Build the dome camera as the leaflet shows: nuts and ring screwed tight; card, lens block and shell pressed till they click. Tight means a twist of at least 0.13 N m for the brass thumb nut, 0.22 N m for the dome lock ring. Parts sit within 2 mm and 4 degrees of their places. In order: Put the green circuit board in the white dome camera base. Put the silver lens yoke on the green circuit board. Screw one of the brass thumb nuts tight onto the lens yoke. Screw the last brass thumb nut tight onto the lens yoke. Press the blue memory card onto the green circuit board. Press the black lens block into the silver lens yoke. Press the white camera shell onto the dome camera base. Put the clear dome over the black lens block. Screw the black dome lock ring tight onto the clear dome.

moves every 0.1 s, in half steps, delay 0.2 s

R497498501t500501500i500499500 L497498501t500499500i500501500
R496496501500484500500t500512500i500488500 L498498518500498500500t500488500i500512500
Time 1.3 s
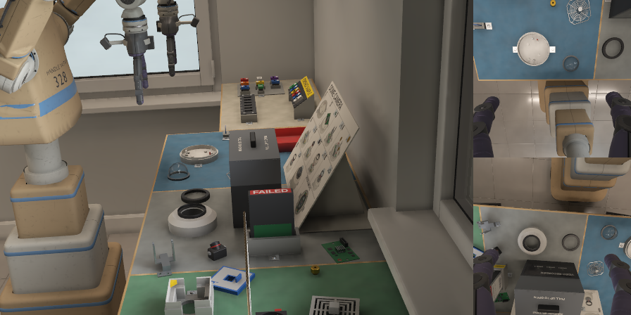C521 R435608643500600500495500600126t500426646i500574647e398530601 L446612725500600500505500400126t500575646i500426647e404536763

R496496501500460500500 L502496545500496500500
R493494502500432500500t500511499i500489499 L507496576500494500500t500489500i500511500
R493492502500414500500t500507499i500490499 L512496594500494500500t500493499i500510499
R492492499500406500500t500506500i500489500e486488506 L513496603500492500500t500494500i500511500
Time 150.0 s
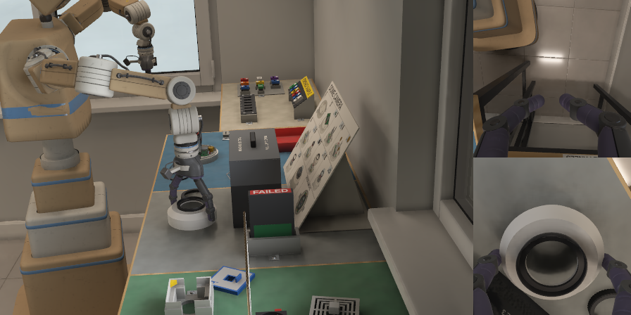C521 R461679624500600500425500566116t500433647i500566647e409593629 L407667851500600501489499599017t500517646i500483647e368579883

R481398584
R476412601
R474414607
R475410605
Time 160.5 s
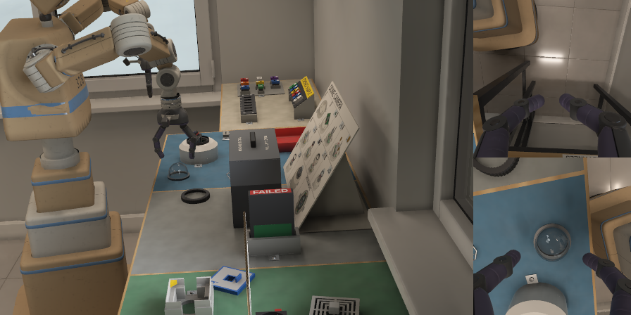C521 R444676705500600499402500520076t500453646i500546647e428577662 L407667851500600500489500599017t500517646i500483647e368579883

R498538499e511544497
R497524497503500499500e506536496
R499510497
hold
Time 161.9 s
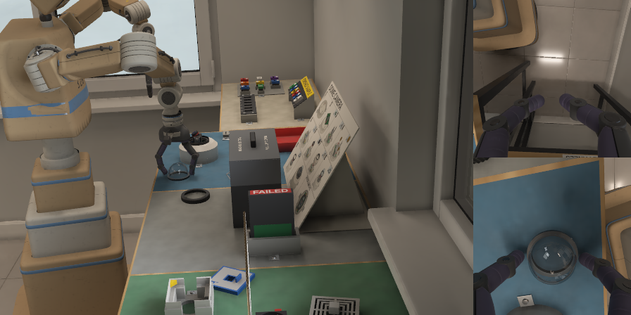C521 R444688705500600500402500520065t500458646i500540647e431588662 L407667852500600500489500599017t500517646i500483647e368579883

Rt500505500i500495500
Rt500505500i500495500
Rt500501500i500498500
Rt500505499i500493499
Rt500508498i500487497
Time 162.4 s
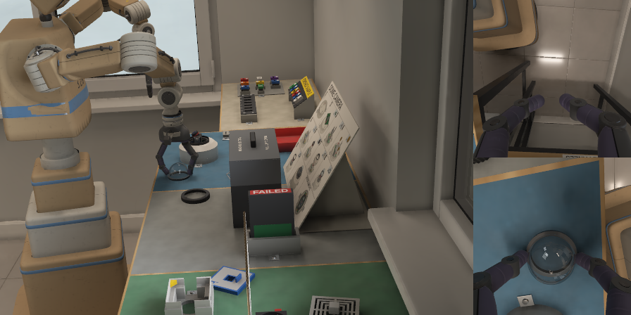C521 R444688705500600500402500520055t500463646i500535647e431588662 L407667852500600500489500599017t500517646i500483647e368579883

Rt500511498i500484497
Rt500510498
Rt500511498i500484497
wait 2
R498482499
R497462501
R499432504
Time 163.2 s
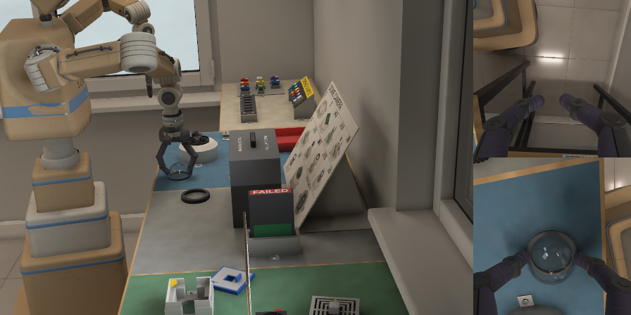C521 R444688705500600500402500520052t500465646i500534646e431588662 L407667851500600500489500599017t500517646i500483647e368579883

R503408511500502500500
R512402535500506500500
R520414563499508502500
R529434585497510501500
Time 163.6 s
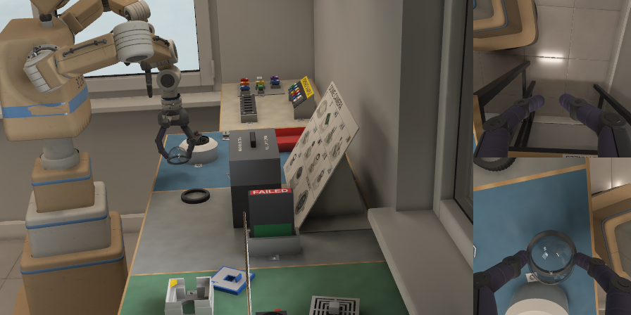C521 R445673707501600500402501521052t500465646i500534646e428581661 L407667851500600500489500599017t500517646i500483647e368579883

R534454597498510499500e509476604
R537474608500510500500e507490616
R535492606502510501500
R527502586503508499500
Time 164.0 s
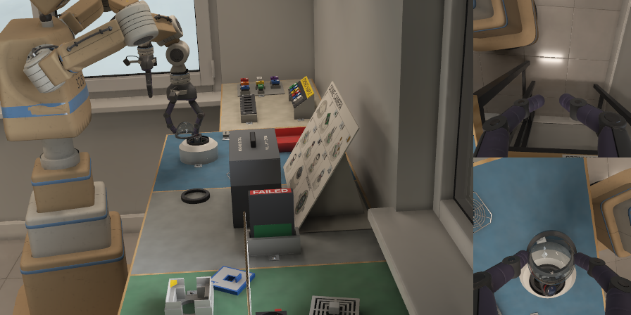C521 R451661725500600499404500528052t500465646i500534646e429573676 L407667852500600500489500599017t500517646i500483647e368579883

R521504559501506498500
R511502531
hold
hold
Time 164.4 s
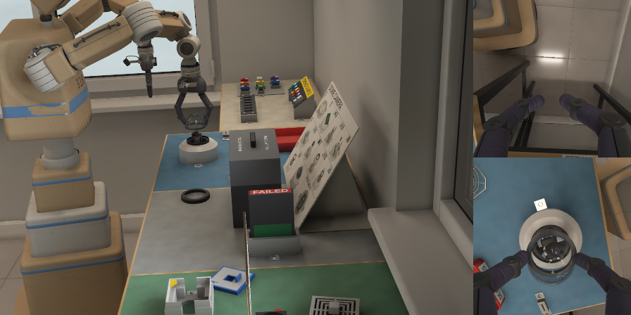C521 R457661742499600499406500533052t500465646i500534646e430575696 L407667852500600500489500599017t500517646i500483647e368579883

hold
hold
R497502497
R499510496
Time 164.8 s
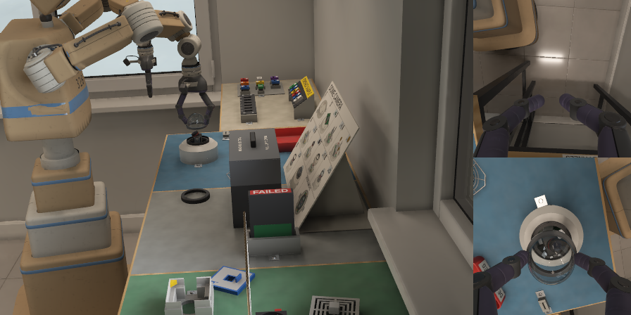C521 R457661742500600500406500533052t500465646i500534646e429575698 L407667852500600500489500599017t500517646i500483647e368579883

R499530496
R499548496
R497544497
R497528497
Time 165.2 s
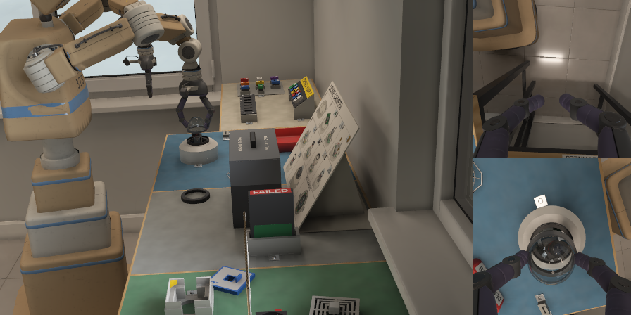C521 R457666742500600500406500533052t500465646i500534646e430577698 L407667852500600500489500599017t500517646i500483647e368579883

R497516497
R499510497
R499508497
R497506497
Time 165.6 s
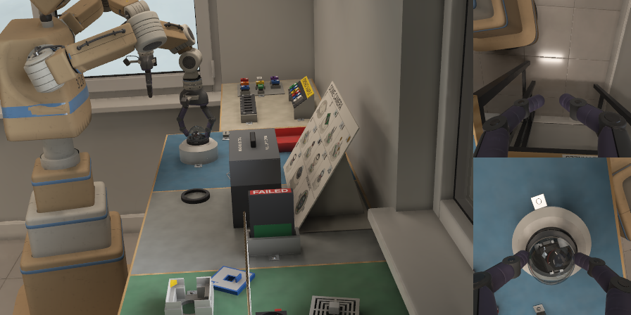C521 R457672742500600500406500533052t500465646i500534646e432582698 L407667852500600500489500599017t500517646i500483647e368579883

hold
hold
R498498499t500508499i500488498
R498496499t500503500i500496500
R499490497t500499500i500501500
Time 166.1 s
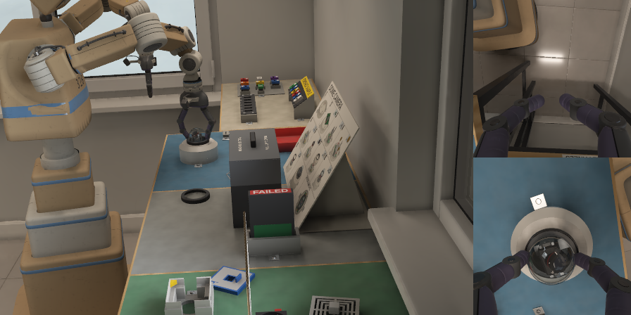C521 R457673742500600500406500533052t500465646i500534646e432583698 L407667852500600500489500599017t500517646i500483647e368579883

R499478497t500497500i500503500
R497454497t500495500i500505500
R497436491500498500500t500483500i500517500
R500438462500488500500t500483500i500518500
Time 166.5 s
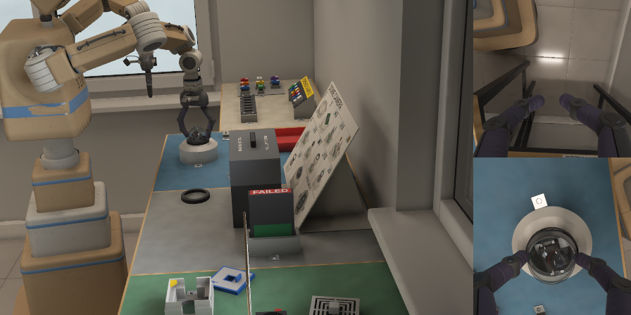C521 R458672742500600500406500533056t500463646i500536647e432582698 L407667852500600500489500599017t500517646i500483647e368579883

R501452425500476500500t500488500
R501470391500464500500i500506499e491464411
R502482377500458500500
R500486368499456502500
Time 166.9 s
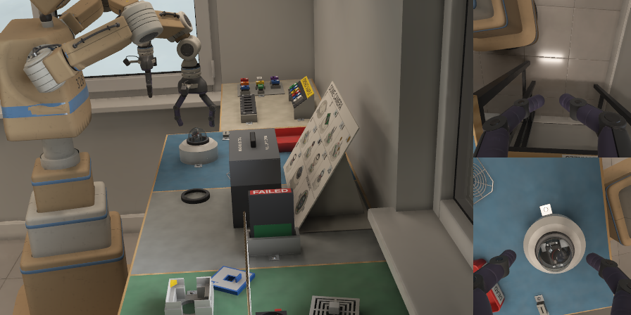C521 R458660735500600500403500525089t500446646i500552647e430574690 L407667852500600500489500599017t500517646i500483647e368579883

R502488370499456502500
R501488372500456500500
R502490368498454499500
R502492370498456499500
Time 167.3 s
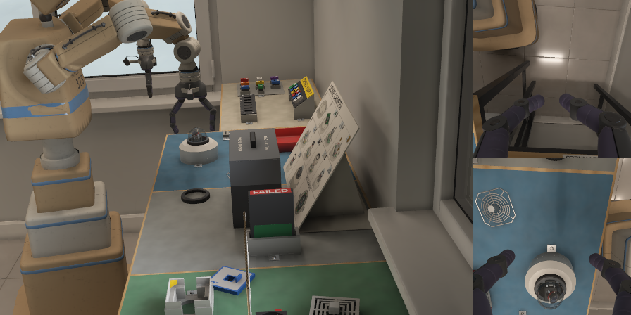C521 R458658709500600500400500495091t500446646i500554646e426569668 L407667852500600500489500599017t500517646i500483647e368579883

R502498370498454499500
R503512373500456500500
R503534385498460499500e480536443
R501570425498474499500e500558460
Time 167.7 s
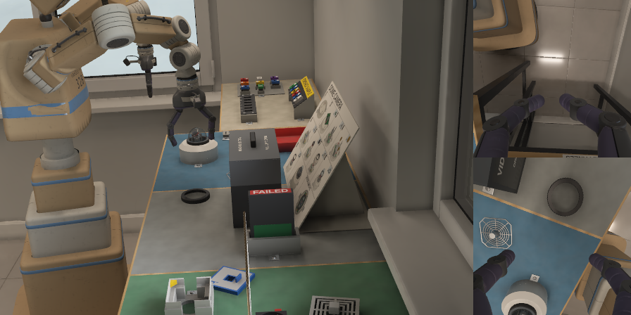C521 R459656682500600500407500463091t500446646i500554646e418569650 L407667851500600500489500599017t500517646i500483647e368579883

R499600464498486499500e517574478
R497598489e523572493
R498572499e518558497
R496536501e509534499
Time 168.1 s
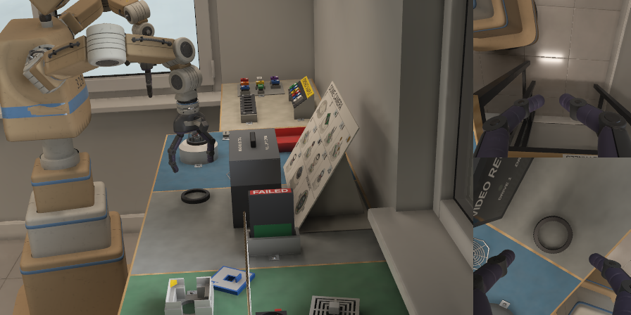C521 R460670666500600501416500446091t500446646i500554646e416580640 L407667851500600500489500599017t500517646i500483647e368579883

hold
R497498501
R499496502500500500500
hold
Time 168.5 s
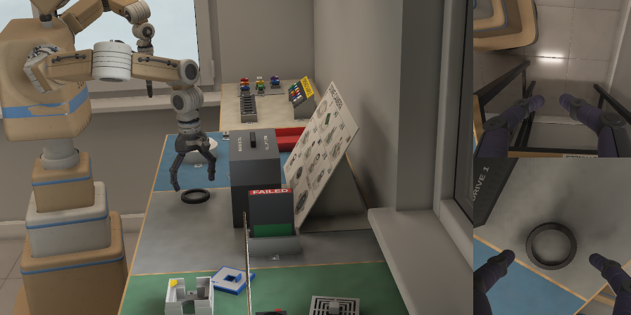C521 R459680665500600500416500445091t500446646i500554646e418588639 L407667851500600500489500599017t500517646i500483647e368579883

hold
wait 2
R497496501
R497496503
hold
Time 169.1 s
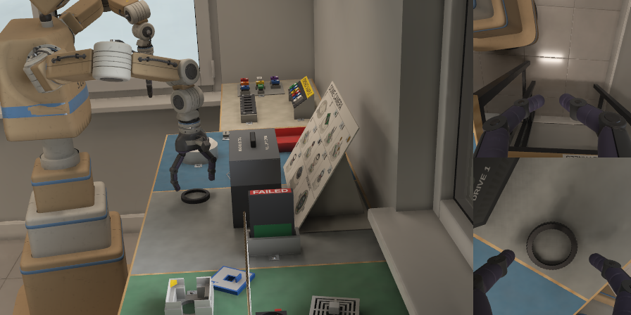C521 R460680665500600500416500445091t500446646i500554646e418588639 L407667851500600500489500599017t500517646i500483647e368579883

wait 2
R498500499
R497504501
R497508501
R497508501
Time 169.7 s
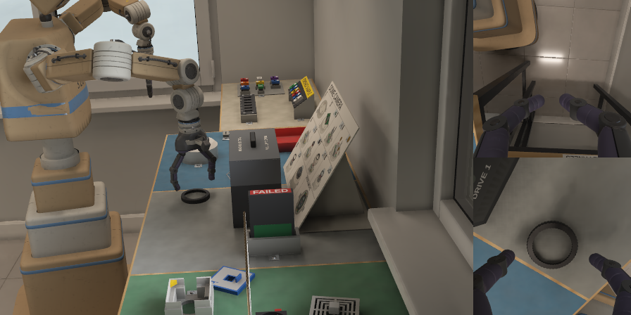C521 R460680666500600500416500445091t500446646i500554646e418588639 L407667851500600500489500599017t500517646i500483647e368579883

R498510499
R498508499
R497508501
R496508501
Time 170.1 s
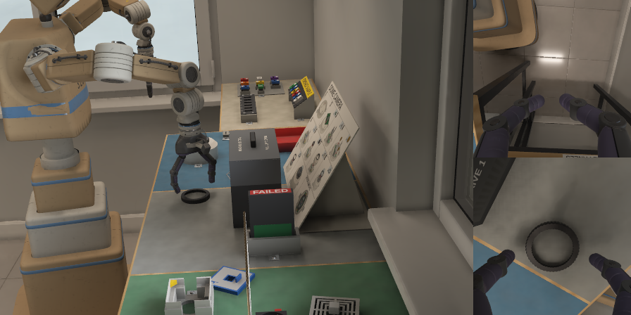C521 R460683666500600500416500445091t500446646i500554646e419589639 L407667851500600500489500599017t500517646i500483647e368579883

R496510501
R498510499
R500508500
R498508499e504514501
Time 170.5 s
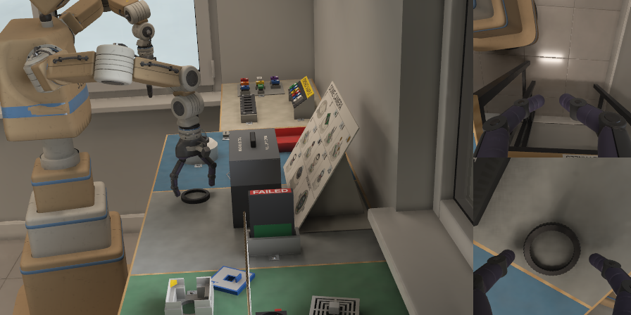C521 R459685666500600500416500445091t500446646i500554646e419590639 L407667851500600500489500599017t500517646i500483647e368579883

R496510501e504516501
R496510499e503514499
R497508501
R498508499
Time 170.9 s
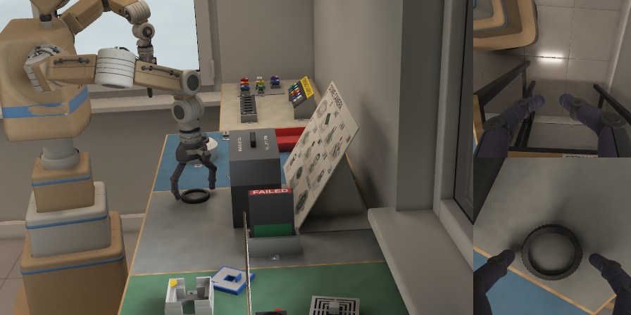C521 R459688666500600500416500445091t500446646i500554646e419593639 L407667851500600500489500599017t500517646i500483647e368579883

R499510502
R498508499
R498496499
Ri500499501
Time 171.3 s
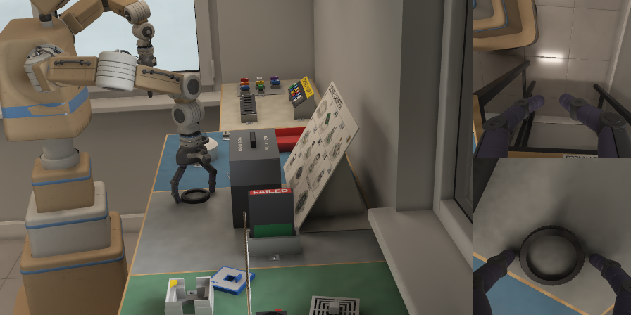C521 R459690666500600500416500445092t500446646i500554646e420594640 L407667851500600500489500599017t500517646i500483647e368579883

hold
hold
hold
R497498501
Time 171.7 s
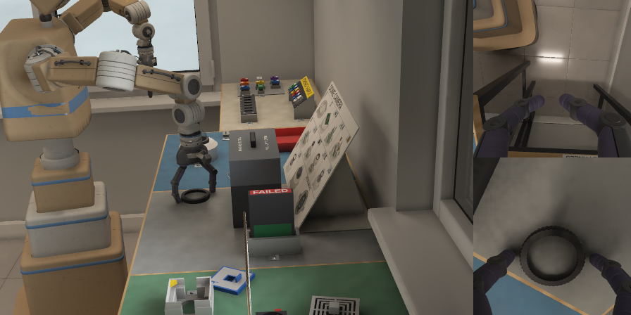C521 R460690666500600500416500445092t500446646i500554647e420594640 L407667851500600500489500599017t500517646i500483647e368579883

Rt500505500i500495500
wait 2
Ri500495500
Rt500501500i500495500
Rt500501500i500495500
Rt500502500i500494500
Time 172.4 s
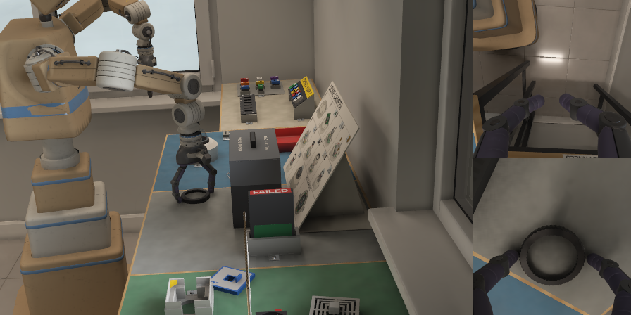C521 R459690666500600500416500445082t500450646i500550646e420594640 L407667851500600500489500599017t500517646i500483647e368579883

Rt500503500
Rt500503500i500494501
Rt500503500
Rt500502500i500494500
Rt500509500i500483499
Rt500516499i500473496
Rt500518498i500472495
R498498499t500520497i500471495
Rt500521497
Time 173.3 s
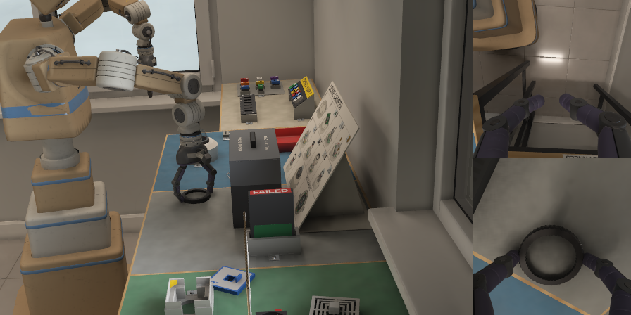C521 R459690666500600500416500445073t500453646i500543646e420594640 L407667851500600500489500599017t500517646i500483647e368579883

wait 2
R498482499
R498462499
R497426501
R497394503
